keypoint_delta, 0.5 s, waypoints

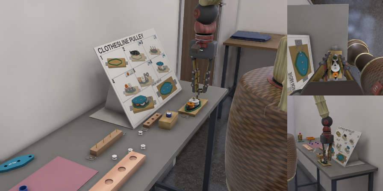R 221 419 1074, 1 100 -1, 88 -1 -47, 23. Camera 1264, 0 39 92, 100 0 0

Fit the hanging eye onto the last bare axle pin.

R500503500505500497495500502
